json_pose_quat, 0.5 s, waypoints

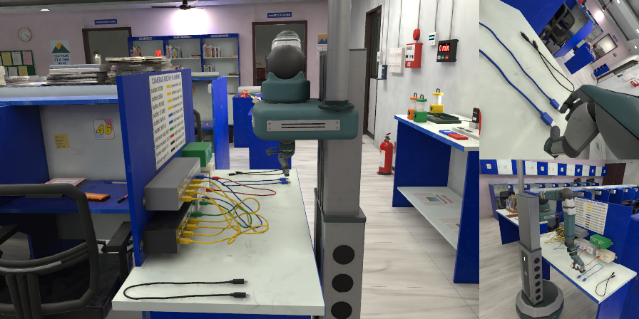R 44 -518 45, -13 -2 -99, 12 -99 1, 18, tips 17 24 106, 17 70 108, 6 44 74. Base. Camera 97 1180 546, 9 -97 -24, -100 -8 -3
{"arm": {"position": [0.044, -0.518, 0.045], "rotation": [0.007, 0.996, 0.062, -0.065], "gripper": 0.018, "thumb": [0.017, 0.024, 0.106], "index": [0.017, 0.070, 0.108], "middle": [0.006, 0.044, 0.074]}, "base": [0.000, 0.000, 0.000]}

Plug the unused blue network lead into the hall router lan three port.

{"arm": {"position": [0.034, -0.525, 0.037], "rotation": [0.005, 0.994, 0.072, -0.077]}}
